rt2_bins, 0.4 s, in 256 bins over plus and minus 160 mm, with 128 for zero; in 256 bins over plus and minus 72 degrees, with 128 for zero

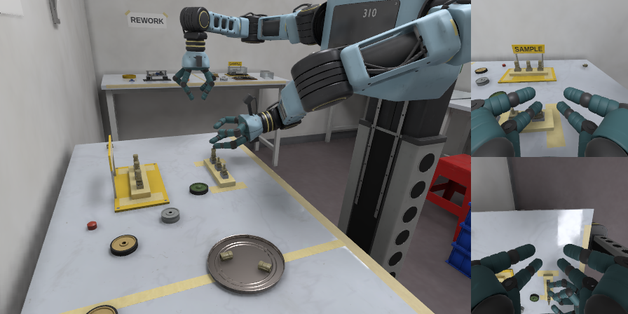R 410 -349 156, 0 0 -100, -100 3 0, 34, tips 19 -25 110, 19 25 110, -19 20 131, -19 -19 131. L 414 -143 80, 97 -8 -23, -9 -100 0, 34, tips 19 25 110, 19 -25 109, -19 -19 131, -19 20 131. Base. Camera 647 564 343, -36 -85 -40, -93 37 4

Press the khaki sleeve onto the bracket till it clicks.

0 127 128 128 128 128 128 178 128 128 128 128 128 128 128 128 128 128 128 128 128 128 122 128 128 128 178 128 128 128 128 128 128 128 128 128 128 128 128 128 128 128
